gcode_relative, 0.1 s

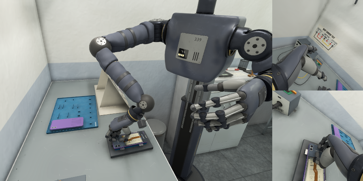R 451 -97 29, 2 -1 -100, 71 -70 3, 5, tips 18 33 106, 18 61 107, 7 44 74, -10 40 66, -21 39 60. L 471 201 385, 35 -88 -32, -93 -37 -1, 96, tips 15 12 123, 21 -106 124, 4 -106 125, -13 -107 122, -28 -104 102. Base. Camera 805 311 555, -67 -60 -45, -69 73 5

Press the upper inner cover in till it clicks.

T1 G91 G1 X0.0 Y0.0 Z0.0 A-0.2 B0.1 C-1.5 S5.0
